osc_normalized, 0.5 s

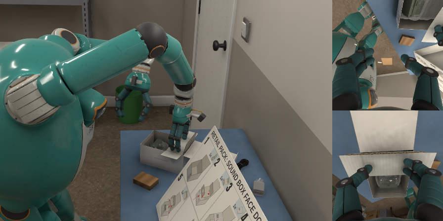R 451 43 96, -1 0 -100, -48 -88 0, 70, tips 0 -44 146, 12 43 147, -12 43 147. L 280 63 191, -21 -39 -90, 87 -49 0, 59, tips 0 39 145, 12 -38 146, -12 -38 147. Base. Camera 261 -1153 834, 10 88 -46, 99 -9 4

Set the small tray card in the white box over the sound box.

[0.005, -0.002, -0.081, 0.000, 0.000, 0.000, -0.12, 0.000, -0.005, -0.007, 0.000, 0.000, 0.000, 0.000, 0.000, 0.000, 0.000, 0.000, 0.000, 0.000, 0.000, 0.000, 0.05, 0.000, 0.000, 0.000, 0.000, 0.000, 0.000, 0.000, 0.000, 0.000, 0.000, 0.000, 0.000]
